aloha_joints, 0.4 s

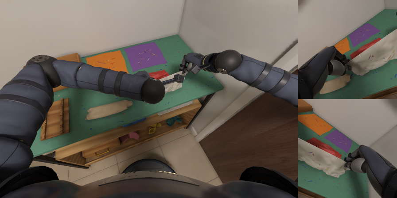R joints 60 57 -70 116 46 -50 44, 550 -163 959, 15 15 -98, 90 38 20, 0, tips 14 49 124, 24 53 126, 3 53 126, -13 47 122, -28 49 109. L joints 76 16 -97 117 30 -111 120, 474 18 940, 21 1 -98, -90 -38 -20, 0, tips 15 -43 124, 21 -53 126, 3 -45 125, -12 -47 122, -28 -49 109. Torso joints 713. Base. Head 0 58. Camera 119 0 1409, 53 0 -85, 0 -100 0
[1.325, 0.276, -1.693, 2.048, 0.519, -1.930, 2.089, 0.00, 0.015, -0.043, 0.124, 0.021, -0.053, 0.126, 0.003, -0.045, 0.125, -0.012, -0.047, 0.122, -0.028, -0.049, 0.109, 1.054, 1.000, -1.224, 2.027, 0.804, -0.872, 0.770, 0.00, 0.014, 0.049, 0.124, 0.024, 0.053, 0.126, 0.003, 0.053, 0.126, -0.013, 0.047, 0.122, -0.028, 0.049, 0.109, 0.713, 0.000, 0.000, 0.000, 0.001, 1.014]

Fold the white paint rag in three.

[1.379, 0.216, -1.793, 2.071, 0.609, -1.920, 2.236, 0.00, 0.019, -0.075, 0.107, 0.019, -0.032, 0.117, 0.005, -0.039, 0.121, -0.012, -0.047, 0.122, -0.028, -0.049, 0.109, 1.013, 1.064, -1.236, 2.098, 0.783, -0.870, 0.795, 0.00, 0.019, 0.080, 0.107, 0.019, 0.034, 0.117, 0.005, 0.041, 0.120, -0.013, 0.047, 0.122, -0.028, 0.049, 0.109, 0.713, 0.000, 0.000, 0.000, 0.003, 1.013]
